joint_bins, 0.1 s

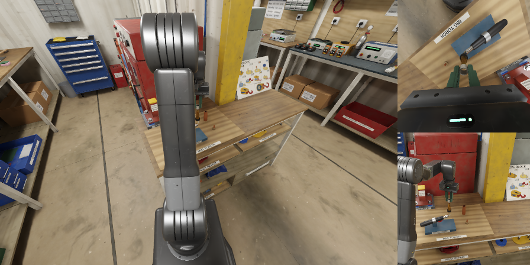R joints 6 31 73 0 77 4, 567 -122 1095, 0 0 -100, 18 98 0, 18. Torso joints 477. Camera -87 -15 1524, 72 -12 -69, -17 -99 0

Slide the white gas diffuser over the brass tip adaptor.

128 129 129 128 126 142 1 128
